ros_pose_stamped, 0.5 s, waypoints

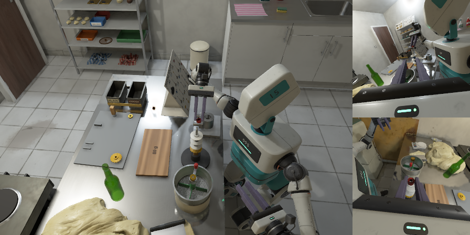R 318 -181 312, 46 66 -60, 82 -57 0, 24. L 361 229 328, -5 -100 -7, -98 6 -18, 32. Base. Camera 780 541 1210, -29 -63 -72, -89 45 -3
right_pose: {position: {x: 0.3183, y: -0.1807, z: 0.3123}, orientation: {x: -0.792, y: -0.415, z: -0.398, w: 0.207}}
right_gripper: {position: 0.0238}
left_pose: {position: {x: 0.3608, y: 0.2292, z: 0.3280}, orientation: {x: 0.454, y: -0.573, z: 0.511, w: 0.451}}
left_gripper: {position: 0.0317}
base: {forward: 0.0000, left: 0.0000, turn_left: 0.000}

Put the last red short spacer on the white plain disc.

right_pose: {position: {x: 0.3395, y: -0.1624, z: 0.3078}, orientation: {x: -0.791, y: -0.419, z: -0.394, w: 0.206}}
right_gripper: {position: 0.0000}
left_pose: {position: {x: 0.3608, y: 0.2293, z: 0.3280}, orientation: {x: 0.455, y: -0.573, z: 0.512, w: 0.451}}
